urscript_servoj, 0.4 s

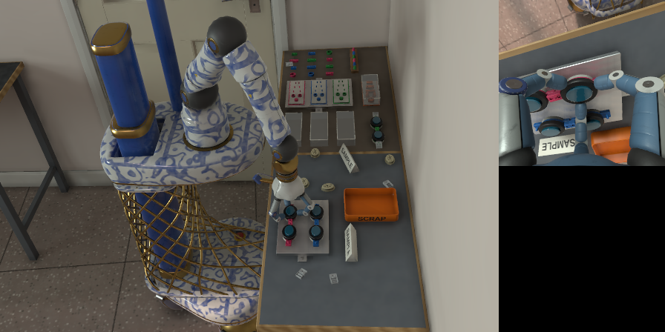R joints 51 32 10 128 -12 21 -76, 322 -232 783, 0 2 -100, 70 71 1, 41, tips 0 -31 133, 24 13 133, -25 13 133. Torso joints 500. Base. Camera 451 -1405 2035, -14 73 -67, 99 10 -11
servoj([0.8869, 0.5638, 0.1710, 2.2396, -0.2153, 0.3642, -1.3310])
rq_move(181)
set_thumb([0.000, -0.031, 0.133])
set_index([0.024, 0.013, 0.133])
set_middle([-0.025, 0.013, 0.133])
set_torso([0.500])
set_base([0.000, 0.000, 0.0000])

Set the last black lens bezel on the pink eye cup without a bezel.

servoj([0.8970, 0.5402, 0.1823, 2.2413, -0.2082, 0.3869, -1.3376])
rq_move(171)
set_thumb([0.000, -0.033, 0.133])
set_index([0.026, 0.014, 0.133])
set_middle([-0.027, 0.014, 0.133])
set_base([0.000, 0.000, 0.0001])
